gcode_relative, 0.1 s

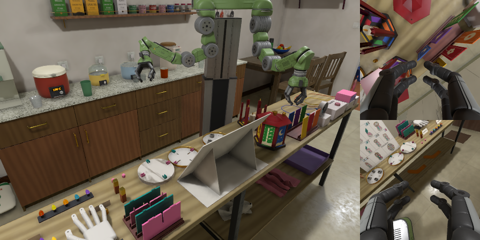R 291 -611 284, 70 -6 -71, -23 -96 -15, 45, tips 18 -30 147, 18 30 147, -18 30 147, -18 -30 147. L 608 207 212, 2 1 -100, 28 96 2, 14, tips 18 15 147, 18 -15 147, -18 -14 146, -18 15 146. Base. Camera 1694 -588 709, -88 12 -46, 14 99 0

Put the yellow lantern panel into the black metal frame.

T1 G91 G1 X0.0 Y0.0 Z0.0 A0.0 B0.0 C0.0 S45.1
T2 G91 G1 X13.0 Y15.7 Z-1.7 A0.4 B0.1 C-9.9 S14.2
